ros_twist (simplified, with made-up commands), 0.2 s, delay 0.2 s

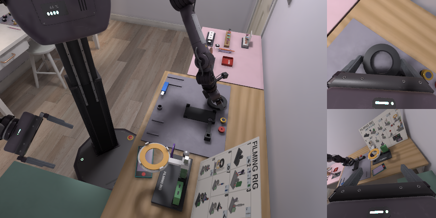R 381 -163 291, 50 71 -50, 60 -70 -39, 110. L 298 577 27, 13 48 -87, 96 -27 0, 110. Base. Camera 807 -78 833, -56 35 -75, 50 86 3

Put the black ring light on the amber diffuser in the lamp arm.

right_twist: {linear: {x: 0.000, y: 0.000, z: 0.000}, angular: {x: 0.00, y: 0.00, z: 0.00}}
right_gripper: {position: 0.110}
left_twist: {linear: {x: 0.002, y: -0.004, z: 0.000}, angular: {x: 0.00, y: 0.00, z: 0.00}}
left_gripper: {position: 0.090}
cmd_vel: {linear: {x: 0.000, y: 0.000}, angular: {z: 0.00}}
